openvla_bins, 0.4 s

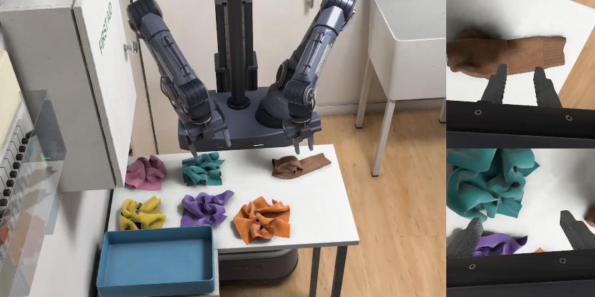R -35 3 1772, 23 72 65, 90 -41 14, 100. L 260 -1 1808, 16 74 66, 96 -27 6, 34. Base. Camera 2169, -5 -75 -66

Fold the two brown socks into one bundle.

128 128 128 128 128 128 232 166 134 143 125 99 124 79 128 128 128
